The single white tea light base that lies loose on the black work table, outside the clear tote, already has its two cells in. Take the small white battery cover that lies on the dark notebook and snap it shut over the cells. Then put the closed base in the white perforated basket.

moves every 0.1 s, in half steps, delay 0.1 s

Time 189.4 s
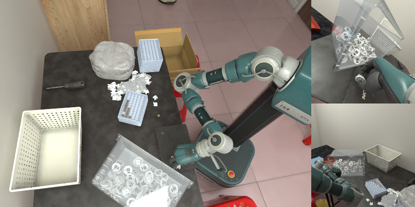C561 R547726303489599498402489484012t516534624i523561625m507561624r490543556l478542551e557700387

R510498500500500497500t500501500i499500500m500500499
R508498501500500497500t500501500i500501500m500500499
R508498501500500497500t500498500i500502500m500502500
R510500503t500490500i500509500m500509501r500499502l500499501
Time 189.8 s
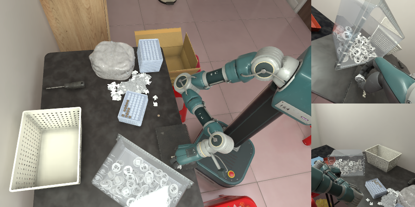C561 R548726303490600498402490484014t516533624i523563625m507562624r490543556l478542551e557701386

R510498500500500497500t500495500i500502500m500504501
R508498501500500497500t500492500i500506500m500506501r500498506l501498505
R508498501500500497500t499491500i501507500m500507500r500499504
R507498503500500497500
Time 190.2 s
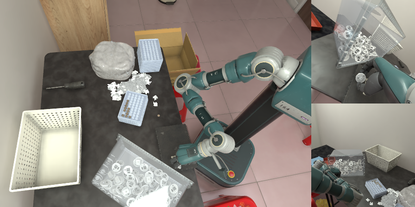C561 R549726303492600499402492484027t516526624i523568625m507568625r490542558l478540552e558701386

R506496501501500494500r500500502l500500502
R506494501501500492500l500500502
R508494501501500492500r500500502
R511492502501500492500r500500502l500500502
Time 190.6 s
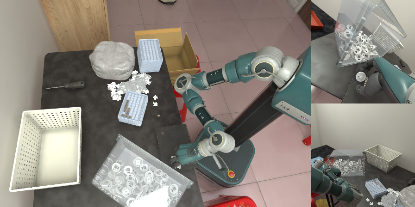C561 R550726304496600499401496484042t515518624i524576625m507575625r490541562l479539557e558701386

R511492502501500492500
R510494500501500492500r500500502l500500502
R510496500501500494500
R511498502502500496500r500499501
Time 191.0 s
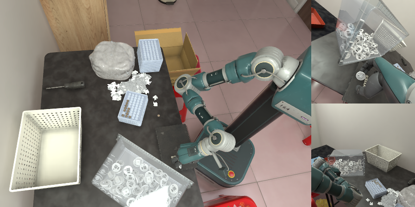C561 R552725304502600500401502484043t515518624i524576625m507575625r490541564l478539559e558702385

R510498503502500496500r500499501
R506498501500500497500
hold
R503498500
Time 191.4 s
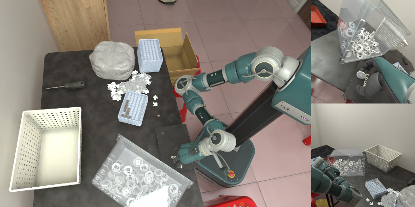C561 R554724304505600501401505484043t515518624i524576625m507575625r490540566l478539559e558702384

hold
hold
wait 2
R503500500
R504500499
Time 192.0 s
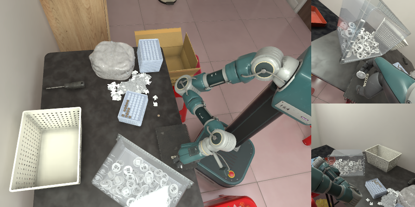C561 R554724304505600501401505484043t515518624i524576625m507575625r490540566l478539559e558702384

hold
hold
hold
R503498500
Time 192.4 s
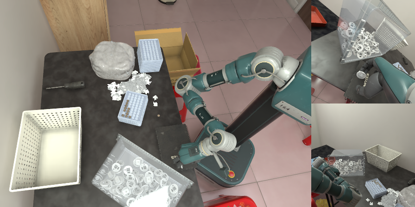C561 R554724304505600501401505484043t515518624i524576625m507575625r490540566l478539559e558702384

R506496501500500503500
R507494503499500506500
R510494503497500507500
R511496502499500508500
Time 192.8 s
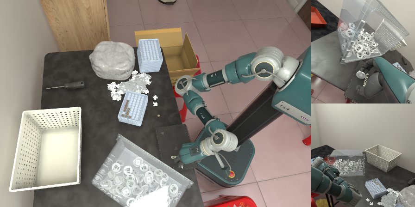C561 R555724304503600500401503484043t515518624i524576625m507575625r490540566l478539559e558703384

R514498502499500508500e496496501
R517498500499500508500e483484497
R520498500497500510500e466470495
R523498498497498510500e441442483
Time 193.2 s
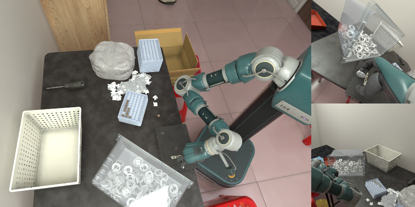C561 R557724304497600499401497484043t515518624i524576625m507575625r490540566l478539559e557702384

R521500502500498510500e421414473
R520502503500500510500e420402462
R517502507499500508500e435408458
R517500507e456426463
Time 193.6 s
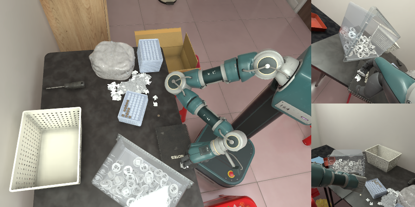C561 R561724304489599498402489483043t515518624i524576625m507575625r490540566l478539559e544687378

R515498507e472446471
R514494505502502496500e484468485
R510488503503502493500
R506490501503500493500
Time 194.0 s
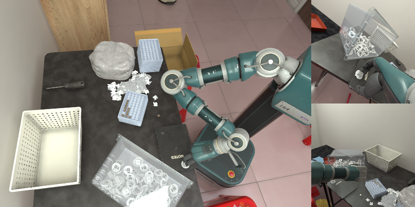C561 R563723306489599498402489484043t515518624i524576625m507575625r490540566l478539559e538676371

hold
R503498500
hold
hold
R484500499501500494500t500505500i500495500m500495500
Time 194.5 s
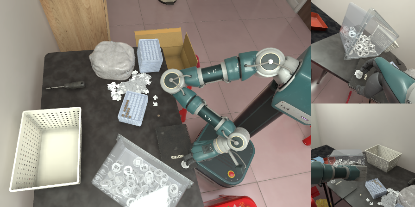C561 R563722306492600499402491484043t515518624i524576625m507575625r490540566l478539559e537675371

R466500497500500490500
R457502499502500489500i500495500
R464506499503500490500t501500500i499500500m499500500
R479512498501500494500t501504500i499498500m500498500r500500499l501500499
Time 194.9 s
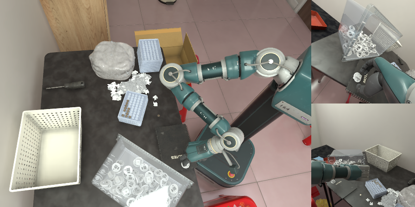C561 R558723305497600499401497483034t515522624i524571625m507571625r490540566l478539559e536672376

R492518499t500501500i500499500r499500500l501500500
R501522502m500499500
R503520500500500500500t500506499i500496499m500497499r500500499l500500499
R503512500t500501500i500499500m500499500r500500501l500499500
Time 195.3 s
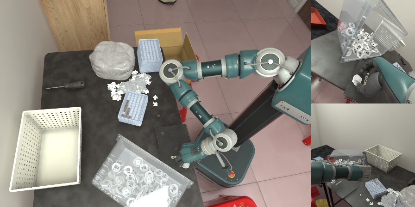C561 R555726305500600500401500483031t515524624i524570625m506569625r490540566l479539559e536671379

Rt500505499i500498499m500498499r500500499l500500499
R503500500t500498501i500502501m500501501r500500501l500500501
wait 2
R503502500t500502500i500499500m500499500
Rt500501500i500498500
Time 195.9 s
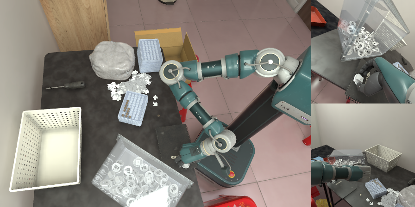C561 R555728305500600500401500483029t515525625i523569626m506569625r490540566l478539560e536672379

R503504500t500501500
R503504500
Rt500505500i500494500m500495500
hold
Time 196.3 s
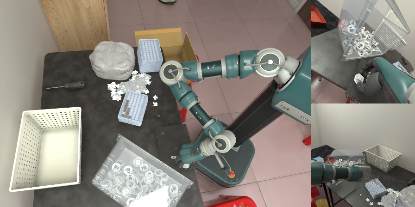C561 R555729305500600500401500484027t515526625i523568626m506568625r490540566l478539560e536672379

Rt500505500i500494500m500495500
Rt500505500i500493500m500495500
Rt500505500i500493500m500495500
Rt500500499i500498499m500495500
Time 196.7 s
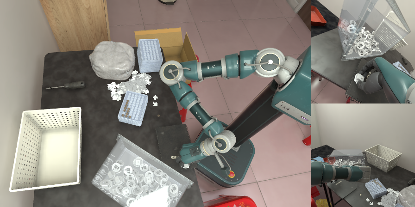C561 R555729305500600500401500484016t515531625i524562626m506562625r490540566l478539560e536672379

Rt500505498i499496498m500499499
Rt501510497i499495498m500498498r500501498l500500498
Rt501515496i499492498m500496497r500500497l501500497
hold
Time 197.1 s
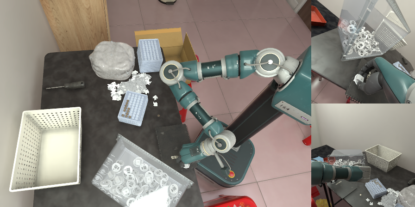C561 R555729305500600500401500484016t515529625i524560626m506560625r490540566l478539559e536672379

Rr500500497l501501497
Rr500500497
Rl500500498
Rr500500497l500500498
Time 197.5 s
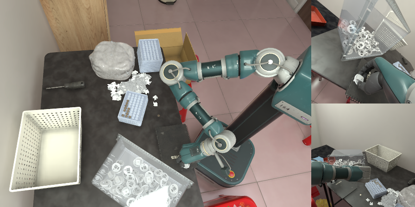C561 R555729305500600500401500484015t514530625i524560626m507559625r490540562l479540556e536672379

hold
Rr500501497l500501498
R502496499
R502494499
R503488500r500501498l500501498
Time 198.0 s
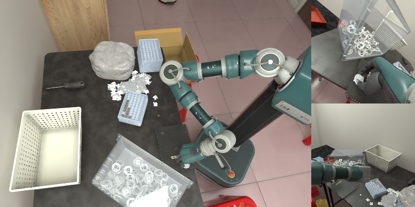C561 R555729305500600500401500484015t514530625i524560626m507559624r490541558l479541553e536672379

R503482500
R501474502
R501468502r499501499
R503464500
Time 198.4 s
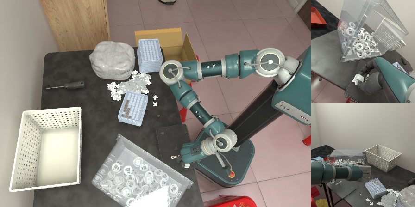C561 R555725305500600500401500483015t514530625i524560626m507559624r490542556l478542551e536671379

R503466500e493482497
R502476499
R502484499
hold
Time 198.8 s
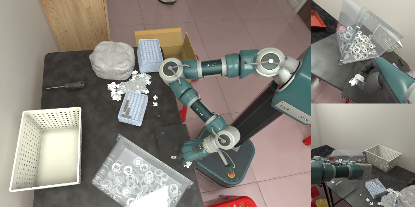C561 R555719305500600500401500484015t514530625i524560626m507559624r490542556l478542551e535668378

hold
hold
R503502500500506500500
R504506499501512502500
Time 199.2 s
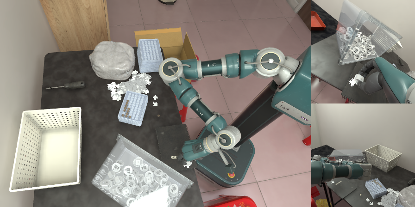C561 R555718305500600500401500484015t514530625i524560626m507559624r490542556l478542551e535668378

R507508500501520502500
R507512500500526503500
R507514500500530503500e503504466
R506516498502532503500e490474453
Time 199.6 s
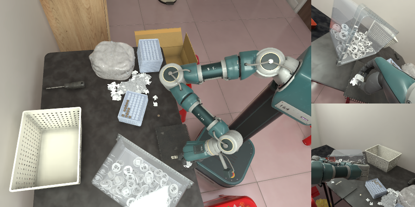C561 R556721305499600500400499499015t514530625i524560626m507559624r490542556l478542551e536671374

R504512499502530503500e487458448
R504510499502526503500e490462455
R504508502501518502500e495472469
R503504500501512502500e498482480
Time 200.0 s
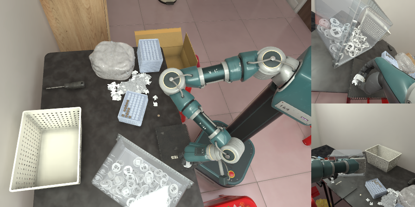C561 R556723305497600502402497518015t514530625i524560626m507559624r490542556l478542551e534666364

R503502500501508502500
hold
R503500500500500500500
hold
